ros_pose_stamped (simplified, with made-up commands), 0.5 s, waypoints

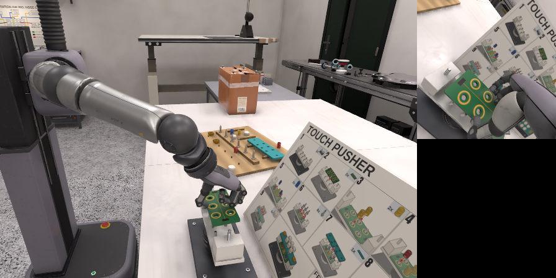R 499 -576 861, -6 4 -100, 100 1 -6, 33, tips 13 8 93, 12 70 93, 5 38 54, -9 35 49. Base. Camera 386 -1034 1220, 17 90 -39, 98 -18 2
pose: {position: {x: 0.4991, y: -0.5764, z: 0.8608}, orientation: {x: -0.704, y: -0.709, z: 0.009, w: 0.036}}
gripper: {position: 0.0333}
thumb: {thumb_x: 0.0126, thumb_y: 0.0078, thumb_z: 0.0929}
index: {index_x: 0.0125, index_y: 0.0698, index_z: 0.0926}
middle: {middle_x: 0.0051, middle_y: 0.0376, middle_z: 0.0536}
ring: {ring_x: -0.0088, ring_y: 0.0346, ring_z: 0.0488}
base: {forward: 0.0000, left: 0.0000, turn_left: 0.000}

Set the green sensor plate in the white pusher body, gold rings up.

pose: {position: {x: 0.4993, y: -0.5756, z: 0.8211}, orientation: {x: -0.702, y: -0.707, z: 0.021, w: 0.085}}
gripper: {position: 0.0182}
thumb: {thumb_x: 0.0128, thumb_y: 0.0129, thumb_z: 0.0921}
index: {index_x: 0.0128, index_y: 0.0656, index_z: 0.0919}
middle: {middle_x: 0.0051, middle_y: 0.0377, middle_z: 0.0537}
ring: {ring_x: -0.0088, ring_y: 0.0347, ring_z: 0.0487}
base: {forward: 0.0000, left: -0.0001, turn_left: 0.000}
